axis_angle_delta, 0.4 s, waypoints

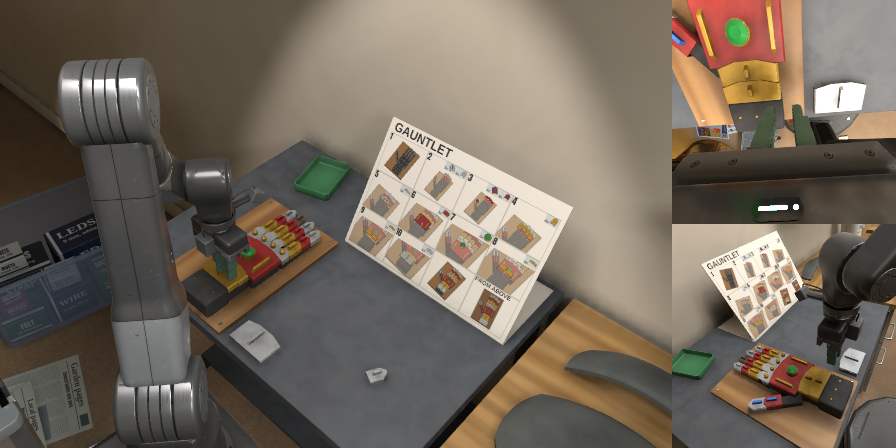R 329 236 103, 0 0 -100, 5 -100 0, 20. Base. Camera -113 -556 1057, 49 53 -69, 73 -68 0

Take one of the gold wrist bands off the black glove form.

position: 1.1 4.7 -3.5; rotation: 0.23 0.36 0.90 0.6
base: 0.0 0.0 0.0
